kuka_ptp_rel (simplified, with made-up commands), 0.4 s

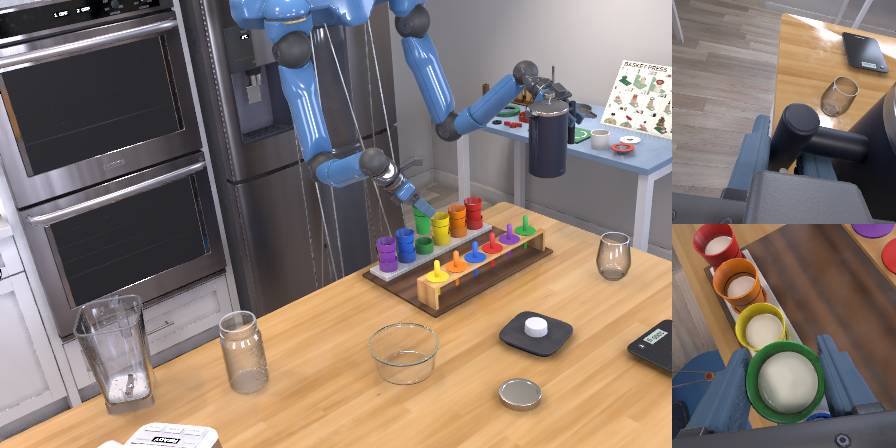R joints -2 10 106 39 -101 117, 511 -63 158, 14 63 -77, 98 -21 0, 53. L joints 30 13 122 25 -76 -17, 599 409 320, 88 4 -47, 7 -100 5, 24. Torso joints 826. Base. Camera 2049 -1092 1049, -81 39 -44, 48 87 -11

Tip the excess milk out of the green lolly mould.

R: PTP_REL {A1 -2.30, A2 1.84, A3 3.86, A4 0.07, A5 -3.13, A6 5.31}
R: GRIP(44.0)
L: GRIP(0.0)
